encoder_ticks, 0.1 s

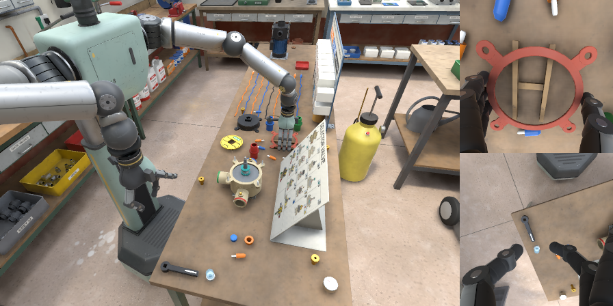R joints 123 56 -123 121 -76 12 60, 453 -299 292, 1 0 -100, -1 100 0, 36, tips 0 -28 145, 23 99 133, 0 26 147, -23 101 131. L joints 80 35 -121 45 -56 18 35, 622 438 39, 0 0 -100, -30 96 0, 126, tips 0 72 146, 23 -71 147, 0 -74 146, -23 -70 148. Torso joints 820. Base. Camera 903 -589 857, -38 65 -65, 88 47 -5
3448,2686,648,3424,1179,2189,2736,36,0,-28,145,23,99,133,0,26,147,-23,101,131,2954,2445,676,2559,1406,2252,2448,126,0,72,146,23,-71,147,0,-74,146,-23,-70,148,820,0,0,2048

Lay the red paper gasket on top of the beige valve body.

3448,2687,648,3424,1180,2189,2735,36,0,-28,145,23,103,129,0,27,147,-23,103,129,2989,2472,687,2610,1376,2235,2453,114,0,65,149,23,-68,148,0,-68,149,-23,-68,149,820,0,0,2048
